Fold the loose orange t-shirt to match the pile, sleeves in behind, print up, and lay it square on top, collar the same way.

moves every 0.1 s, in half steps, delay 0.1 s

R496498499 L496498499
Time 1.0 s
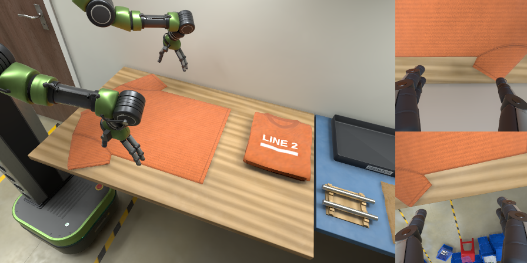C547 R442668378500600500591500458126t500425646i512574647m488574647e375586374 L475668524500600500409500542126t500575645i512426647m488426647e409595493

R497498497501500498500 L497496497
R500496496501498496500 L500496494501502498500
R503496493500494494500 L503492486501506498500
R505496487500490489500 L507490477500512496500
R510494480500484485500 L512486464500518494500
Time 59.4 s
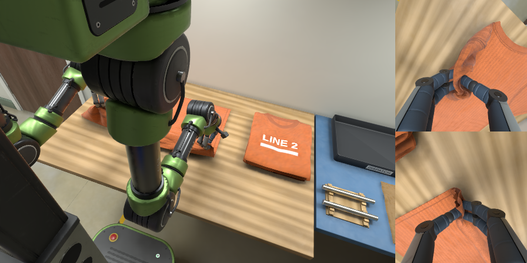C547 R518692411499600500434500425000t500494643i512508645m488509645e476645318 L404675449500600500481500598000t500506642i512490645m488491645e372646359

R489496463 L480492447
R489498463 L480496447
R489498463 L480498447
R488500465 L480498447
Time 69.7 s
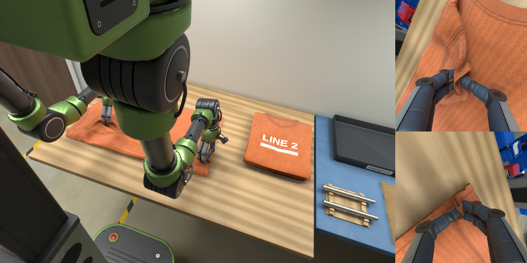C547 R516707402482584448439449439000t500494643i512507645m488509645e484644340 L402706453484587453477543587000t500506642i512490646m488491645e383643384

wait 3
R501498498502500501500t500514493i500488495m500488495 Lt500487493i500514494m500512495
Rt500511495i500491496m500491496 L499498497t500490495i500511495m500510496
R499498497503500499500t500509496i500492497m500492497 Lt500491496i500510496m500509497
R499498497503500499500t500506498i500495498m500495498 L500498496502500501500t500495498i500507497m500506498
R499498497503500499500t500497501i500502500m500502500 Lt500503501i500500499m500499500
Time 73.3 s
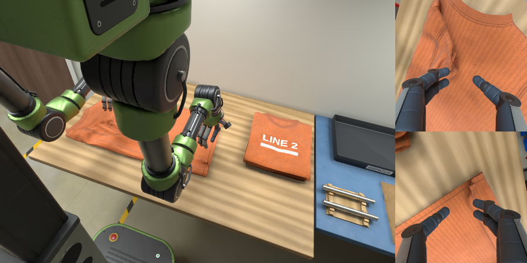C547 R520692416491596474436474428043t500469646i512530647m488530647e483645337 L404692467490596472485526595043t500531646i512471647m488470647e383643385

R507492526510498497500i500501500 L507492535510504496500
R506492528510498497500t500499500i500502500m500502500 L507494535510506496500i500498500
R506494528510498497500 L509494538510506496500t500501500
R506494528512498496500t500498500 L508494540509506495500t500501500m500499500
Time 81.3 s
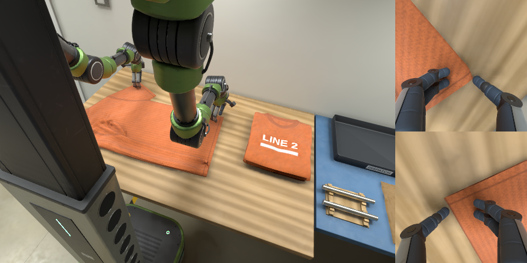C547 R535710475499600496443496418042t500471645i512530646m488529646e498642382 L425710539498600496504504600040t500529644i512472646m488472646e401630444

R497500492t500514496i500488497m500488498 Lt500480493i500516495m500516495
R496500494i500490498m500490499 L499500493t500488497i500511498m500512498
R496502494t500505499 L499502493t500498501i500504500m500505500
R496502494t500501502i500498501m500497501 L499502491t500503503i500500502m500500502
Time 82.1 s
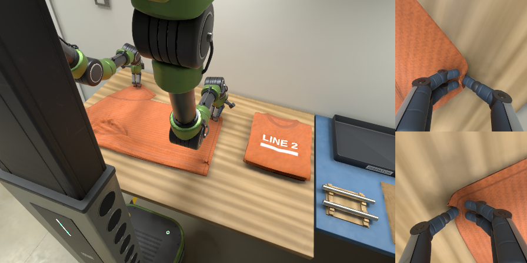C547 R534711474498600496443495418010t500487643i512514644m488514644e497642380 L425711537498600495504505600007t500512642i512488644m488489643e401631442

R497506492i500501501 L499508491t500506503m500494503
R495506491t500502500i500500501m500499501 L499508491t500503503i500498503m500497503
Rt500506498i500497499m500496500 L499508491t500499500i500501500m500500501
R495506491t500509497i500495499m500494499 L500508489t500491497i500507498m500507498
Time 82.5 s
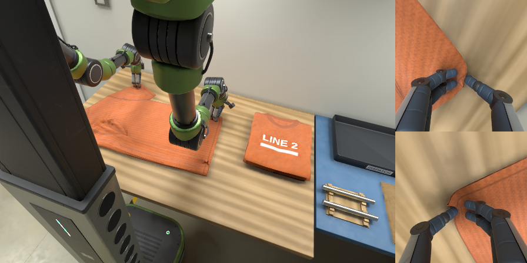C547 R533711473498600496443496418011t500486644i512514645m488514645e497642380 L425711537498600496504505600012t500515644i512485646m488486645e400631442

R495504491t500512495i500492497m500491497 L498506488t500483492i500513495m500513495
Rt500512495i500491497m500491497 L499504491t500484492i500513495m500512495
R496504494i500491497m500491497 L499502493t500488494i500510496m500510496
R496502494t500510495i500491497m500491497 L499502493i500510497
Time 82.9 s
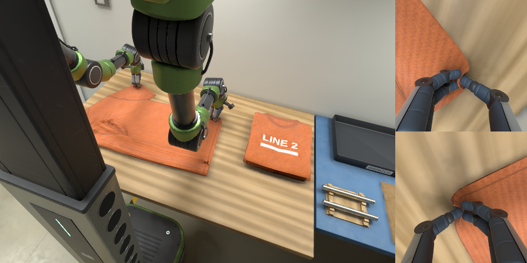C547 R533711472498600496443495418000t500495641i512508643m488508643e497643379 L425711535498600495504505600000t500507641i512492643m488492643e400632441

R497504492t500512494i500490496m500490496 L499502491t500488494i500510496m500510496
R497504492i500489496m500490496 L499504491i500510496m500510496
R497504492m500490496 L499504491t500487494m500511496
R495504491 L499504491
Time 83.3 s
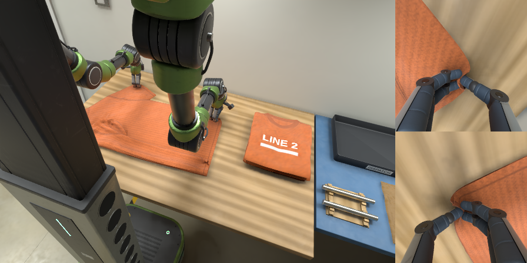C547 R532711472498600496443495418000t500495641i512507643m488507643e497643378 L425711535498600495504505600000t500507641i512493643m488493643e400632440

Rt500513494m500489496 L499504491i500510496
hold
hold
R500506496t500514493i500489495 L500506496t500486493i500510496m500511496
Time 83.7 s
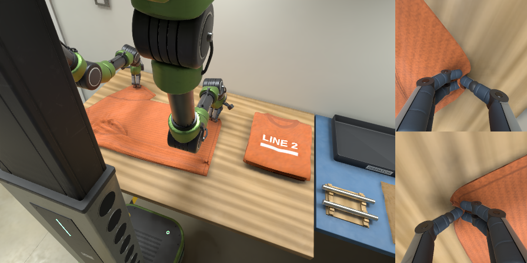C547 R532711471498600496443495418000t500495641i512507644m488506644e496643378 L425711534498600495504505600000t500507641i512494643m488493643e400633439

Rm500489495
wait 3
R498502495498500499500 L499500493
R498500495 L497494490
R497496492496500499500 L496486483
R497492490 L494478478i500511495m500511495
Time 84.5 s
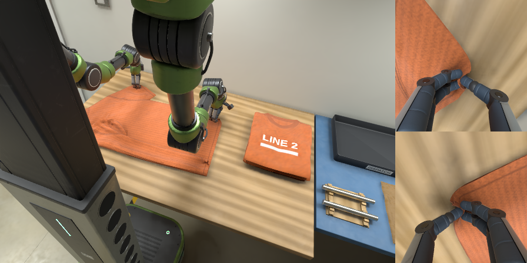C547 R532711471498600495443495418000t500495641i512507644m488506644e496643378 L424711534498600495504505600000t500507642i512494644m488493644e400633439

R496488488 L491468468
R497484486500502500500i500488495 L489458463
R496482483 L487454458
R496480483 L487452456
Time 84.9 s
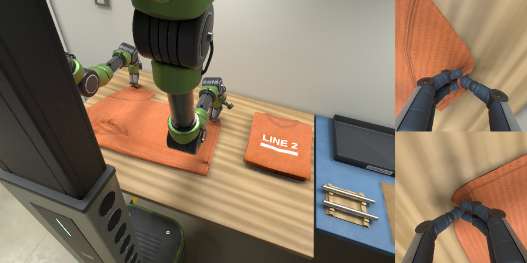C547 R531709469499600494442494419000t500495642i512507644m488507644e496643376 L423706529498600495504505600000t500507642i512494644m488493644e398636433

R495480485m500488495 L485452455
R495480485 L485454455
R495482485 L485454455500498500500
R496482483 L485454455
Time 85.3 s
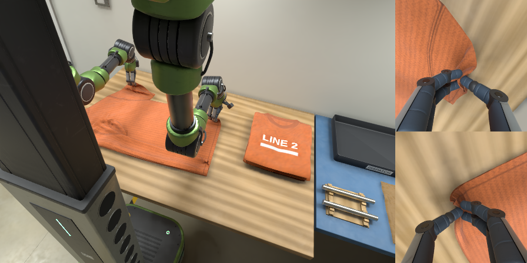C547 R531706467499600494442495419000t500495642i512507644m488506644e495644374 L421698522498600495504505600000t500507642i512494644m488493644e396640425

R496482483503500499500 L486456454
R496482483 L486458454503498499500
R496482483505502498500 L487460456505498498500
R496484483505502498500 L485462455505498498500
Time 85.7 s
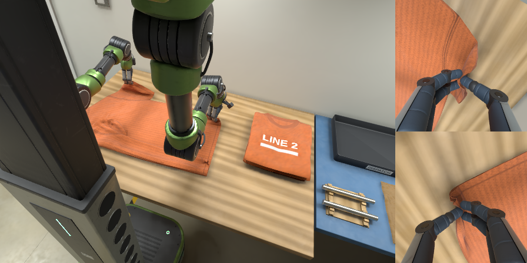C547 R530703465499600495442496419000t500495642i512507644m488506644e494644371 L419691515499600496502504600000t500507642i512494644m488493644e393642418

R496484483507502499500 L486464454507498499500
R493486484508500497500 L486464454507498499500
R494486483510500497500 L486466454510498497500
R494486483510500496500 L486468454510498496500
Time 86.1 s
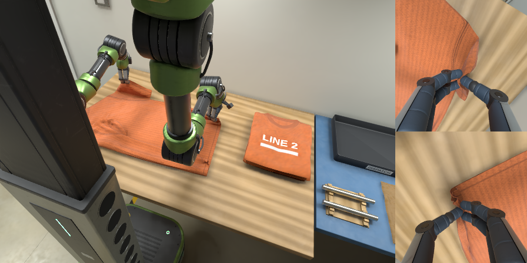C547 R529701463500600499441500419000t500495642i512507644m488506644e493645367 L417686508500600500501500600000t500507642i512494644m488493644e391644410

R494488483512502496500 L486472454510498496500
R496488483512502496500 L485474455510496496500
R495492485510502497500 L487480463510498496500
R496494488510500497500 L489484468508498497500
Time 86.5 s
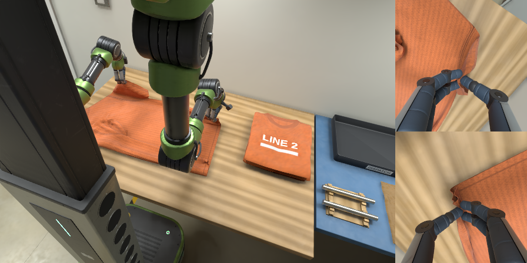C547 R528699460502600506441506420000t500495642i512507644m488506644e491646361 L415681501502600506500494600000t500507642i512494644m488493644e388645401

R497496490 L493488475507498499500
R499496493505500498500 L494492483
L497494490503500499500
hold
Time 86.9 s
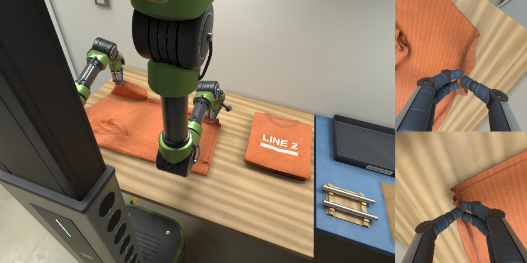C547 R528699459503600509441509420000t500495642i512507644m488506644e490646357 L413679498503599510499490599000t500507642i512494644m488493644e386646395

hold
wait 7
R501496498503500499500 L499496497
R499492497 L498492495503498499500
R500492496505500498500 L496490488505498498500
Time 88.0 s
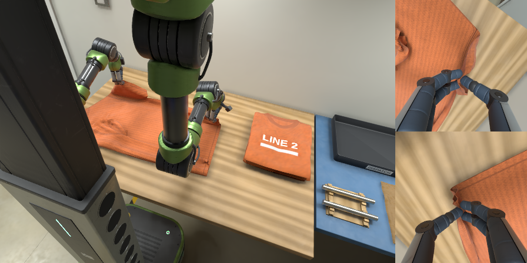C547 R528698459504599510441510420000t500495642i512507644m488506644e490646357 L413679498504599510499490599000t500507642i512494644m488493644e386646394

R499492493507500499500 L495490481507498499500
R496494490510502497500 L491490473510498497500
R494494487512502496500 L488488465510498496500
R495496485515502495500 L487490458513498494500
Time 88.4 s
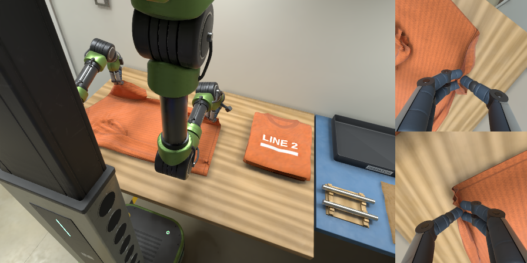C547 R528697458505599513441513421000t500495642i512507644m488506644e489646354 L413678495504599513498487599000t500507642i512494644m488493644e385646391

R496496483515502495500 L485490455516498493500
R495498481517502496500 L486494454516498493500
R495498481517500494500 L485496451517496494500
R495498481517500494500 L485500451517496494500
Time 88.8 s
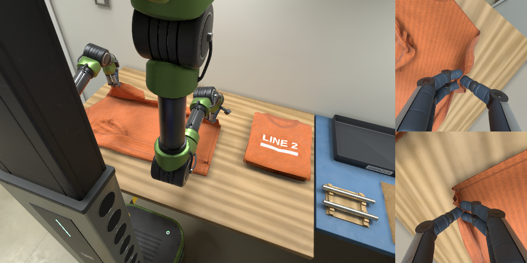C547 R527697456507598521440521423000t500495642i512507644m488506644e487645348 L411676489507597521496479598000t500507642i512494644m488493644e381645380

R495500481517502494500 L485502451517496494500
R494502483517502494500 L485506451516498493500
R494502483517502494500 L485508451516498493500
R494502483517502494500 L485510451516498493500
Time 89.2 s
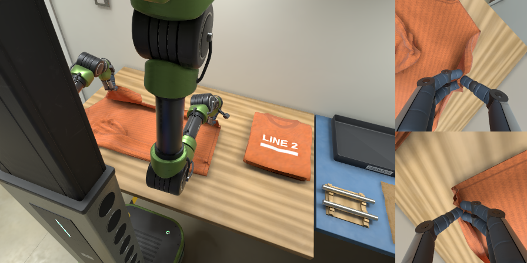C547 R527697454511595530440530426000t500495642i512507644m488506644e485644341 L409677482510595530493470595000t500507642i512494644m488493644e377641367

R495504481515500495500 L485512451516498493500
R494506483515500495500 L487516452516498493500
R495508481515500495500 L487520452514498493500
R494508483515502495500 L486522454513498494500
